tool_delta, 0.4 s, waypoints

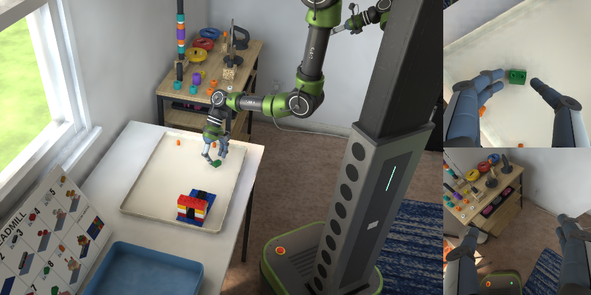R 552 804 1821, -33 69 65, 89 0 45, 126, tips 0 -75 146, 12 74 147, -12 74 147. L 18 1123 1318, 14 99 -10, -71 3 -70, 43, tips 0 31 146, 12 -29 147, -12 -30 146. Base. Camera 1166, 2 63 78, 100 -4 0

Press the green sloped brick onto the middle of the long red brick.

R500500500500500500500 L497500518500500499500t500500501i500500500m500500500 B500500500
